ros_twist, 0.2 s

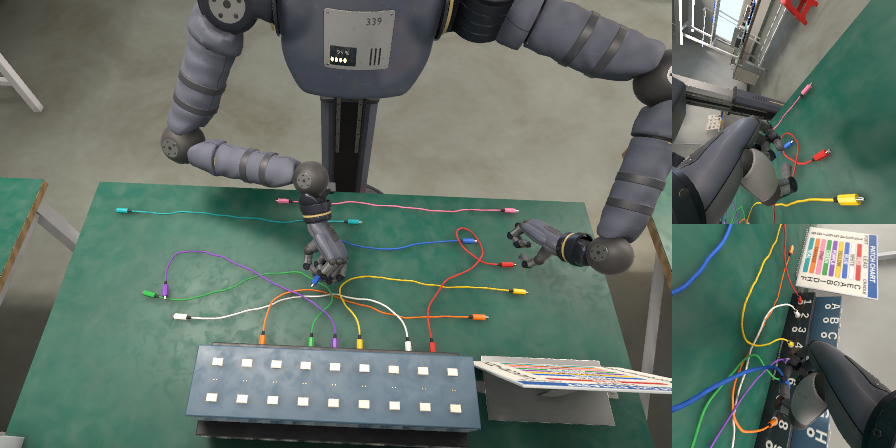R 446 -70 887, 57 -41 -71, 52 85 -7, 1, tips 16 36 106, 19 59 108, 6 45 63, -11 43 56, -22 42 51. L 365 379 882, 7 -41 -91, 98 18 0, 10, tips 18 -29 106, 18 -65 108, 6 -43 74, -10 -41 65, -22 -39 59. Base. Camera 791 -37 1760, -49 1 -87, -2 100 2

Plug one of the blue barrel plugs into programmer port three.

right_twist: {linear: {x: 0.085, y: 0.153, z: -0.009}, angular: {x: -0.03, y: 0.05, z: 0.71}}
right_gripper: {position: 0.000}
right_thumb: {thumb_x: 0.000, thumb_y: 0.000, thumb_z: 0.000}
right_index: {index_x: 0.000, index_y: 0.000, index_z: 0.000}
right_middle: {middle_x: 0.000, middle_y: 0.000, middle_z: 0.000}
right_ring: {ring_x: 0.000, ring_y: 0.000, ring_z: 0.000}
right_little: {little_x: 0.000, little_y: 0.000, little_z: 0.000}
left_twist: {linear: {x: 0.000, y: 0.000, z: 0.000}, angular: {x: 0.00, y: 0.00, z: 0.00}}
left_gripper: {position: 0.010}
left_thumb: {thumb_x: 0.000, thumb_y: 0.000, thumb_z: 0.000}
left_index: {index_x: 0.000, index_y: 0.000, index_z: 0.000}
left_middle: {middle_x: 0.000, middle_y: 0.000, middle_z: 0.000}
left_ring: {ring_x: 0.000, ring_y: 0.000, ring_z: 0.000}
left_little: {little_x: 0.000, little_y: 0.000, little_z: 0.000}
cmd_vel: {linear: {x: 0.000, y: 0.000}, angular: {z: 0.00}}
